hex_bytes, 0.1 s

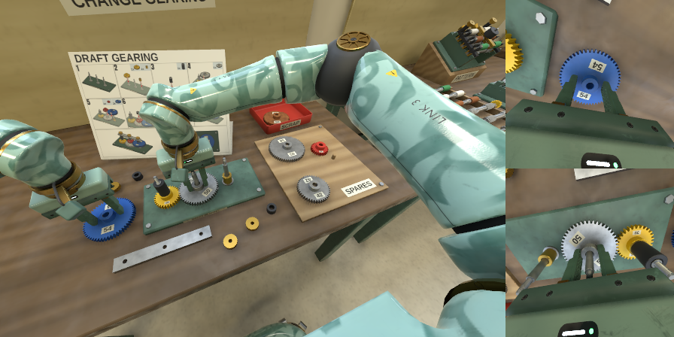R -145 379 280, 0 100 -1, -91 0 -42, 29. L -352 397 202, 0 100 1, -86 0 -52, 45. Base. Camera 413, 0 75 66, 100 0 0

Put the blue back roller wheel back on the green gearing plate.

801807821800800800974804807801800800800D79800800800
